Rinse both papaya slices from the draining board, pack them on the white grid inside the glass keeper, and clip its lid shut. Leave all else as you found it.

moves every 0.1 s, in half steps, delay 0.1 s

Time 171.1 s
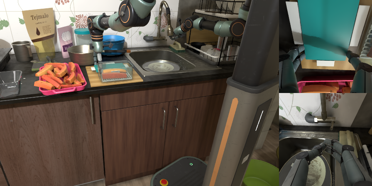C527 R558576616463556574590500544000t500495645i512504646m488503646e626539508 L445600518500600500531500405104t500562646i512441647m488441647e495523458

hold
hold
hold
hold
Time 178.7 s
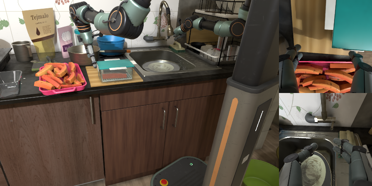C527 R557577616463556574590500544040t500471645i512528646m488528646e626539508 L441582499514598512533507406123t500570646i512430646m488431646e488529434

L564476478492500510500
L591490475489500512500
L596498475489500512500
L598502476489500512500
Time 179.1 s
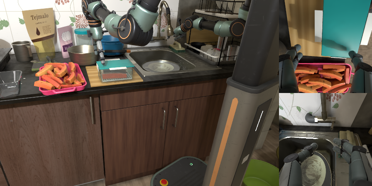C527 R557576616463556575590500544040t500471645i512528646m488528646e626539508 L455577495507600507533504406123t500570646i512430646m488431646e496534429

L589508476490500510500
L562518482493500508500
L534530489495502504500
L512536495
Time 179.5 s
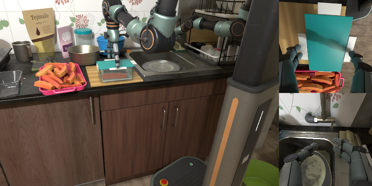C527 R558576616463556575590500544040t500471645i512528646m488528646e626539508 L470580491500600501533501406123t500570646i512430646m488431646e515540428

L503534499
L501522498
hold
Lm500500501
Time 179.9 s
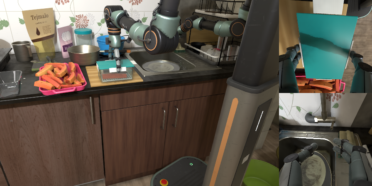C527 R557577616463556574590500544040t500471645i512528646m488528646e626539508 L471586491500600500532500405124t500571645i512430646m488430646e518540428

hold
Lt500495500i500506500m500506500
Lm500505500
Lt500498500i500501500m500500501
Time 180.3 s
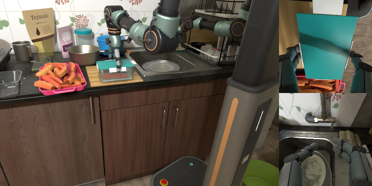C527 R557576616463556574590500544040t500471645i512528646m488528646e626539508 L471586491500600500532500405120t500569645i512432646m488432647e518540428

Lt500492503i500505502m500504502
Lt500484504i500512504m500512504
Lt500475503i500520503m500521503
Li500519503
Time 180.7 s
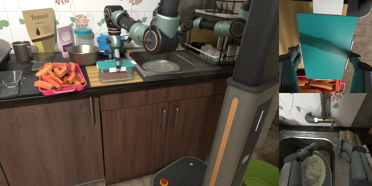C527 R557576616463556574590500544040t500471645i512528646m488528646e626539508 L471586491500600500532500405113t500564647i512435647m488435648e518540428

hold
hold
hold
Lt500484502i500513502m500512502
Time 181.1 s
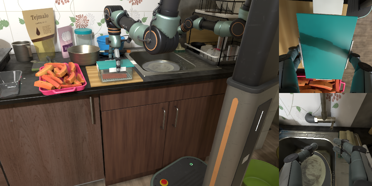C527 R557576616463556574590500544040t500471645i512528646m488528646e626539508 L471586491500600500532500405112t500564647i512435647m488435648e518540428

Lt500496501i500504501m500504501
Lt500501500i500499500m500499500
Lt500502500i500498500m500498500
Lt500503500i500497500m500497500
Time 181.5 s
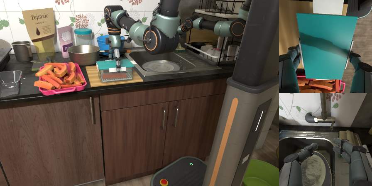C527 R557576616463556574590500544040t500471645i512528646m488528646e626539508 L471586491500600500532500405115t500566646i512434647m488434648e518540428

Lt500505500i500496500m500496500
Lt500507500i500495500m500495500
Li500495500
Lt500504500m500497500
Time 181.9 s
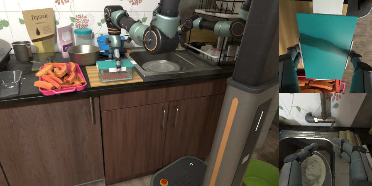C527 R557576616463556574590500544040t500471645i512528646m488528646e626539508 L471586491500600500532500405126t500572646i512428647m488428647e518540428

hold
Lt500501499m500499499
hold
L501492498
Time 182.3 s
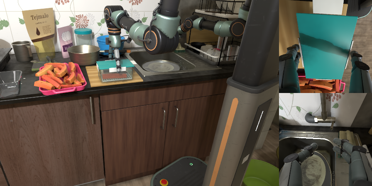C527 R557576616463556574590500544040t500471645i512528646m488528646e626539508 L471586491500600500532500405126t500575646i512426647m488427647e518540428

L501472498500498500500
L501454498500490500500
L506460501499458502500
L511478501500426504500
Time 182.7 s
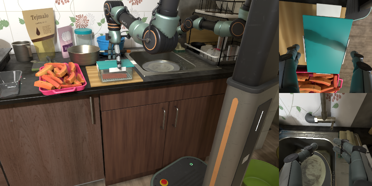C527 R557576616463556575590500544040t500471645i512528646m488528646e626539508 L471580491500600500537500407126t500575645i512426647m488426646e518540428

L514488503500406504500
L515494501500400504500
L514496503502400505500
L514496503503398506500
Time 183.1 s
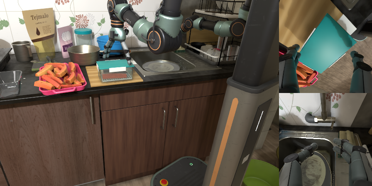C527 R557576616463556574590500544040t500471645i512528646m488528646e626539508 L474578492497600499587502450126t500575645i512426647m488426646e522540431

L514496503503396506500
L513500501503404506500
L511512501502428508500
L507522499500454512500
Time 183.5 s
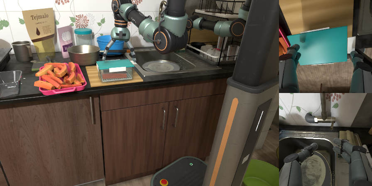C527 R557576616463556574590500544040t500471645i512528646m488528646e626539508 L476578492493600497598507518126t500575645i512426647m488426646e527540433

L501528498499478511500
L496526495500494509500
L495516497
L497502496500500500500t500499501
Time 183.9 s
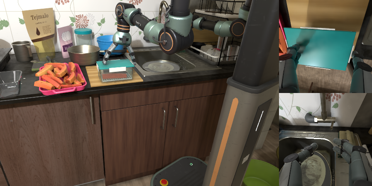C527 R558577616463556574590500544040t500471645i512528646m488528646e626539508 L476583492487599496594514532126t500576645i512426647m488426646e532540433

L501484498504500489500
L496468500508500482500
L473458499513502484500
L447456496518502492500
